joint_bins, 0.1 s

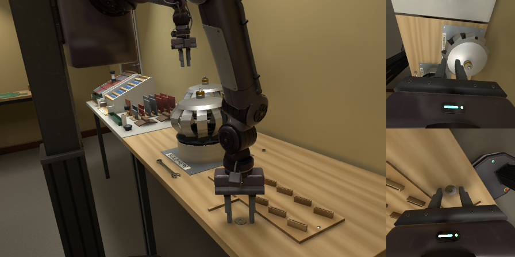R joints 61 83 -122 107 -31 -18 50, 235 -407 772, 0 0 -100, -82 58 0, 41. L joints 130 53 -138 95 -73 22 35, 496 357 1088, 0 0 -100, 100 0 0, 22. Torso joints 824. Base. Camera -114 -897 1183, 42 86 -29, 88 -46 -8

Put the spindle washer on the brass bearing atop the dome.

128 128 128 128 128 128 128 36 128 128 128 128 128 128 128 50 128 128 128 128
